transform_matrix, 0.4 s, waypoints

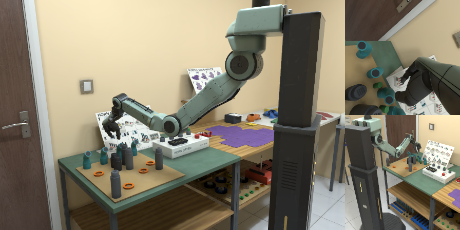R 844 -55 160, 0 -34 -94, 100 1 0, 17, tips 20 31 149, 20 81 150, 8 53 90, -13 48 80. Base. Camera -232 968 584, 54 -82 -21, -84 -55 -2
matrix: -0.015 1.000 0.002 0.844 0.940 0.014 -0.341 -0.055 -0.341 -0.003 -0.940 0.160; gripper: 0.017; thumb: 0.020 0.031 0.149; index: 0.020 0.081 0.150; middle: 0.008 0.053 0.090; ring: -0.013 0.048 0.080
base: 0.000 0.000 0.000

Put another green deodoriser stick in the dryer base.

matrix: -0.036 0.999 0.010 0.850 0.940 0.037 -0.340 -0.036 -0.340 -0.003 -0.940 0.103; thumb: 0.019 0.032 0.148; index: 0.020 0.082 0.150; middle: 0.007 0.053 0.089
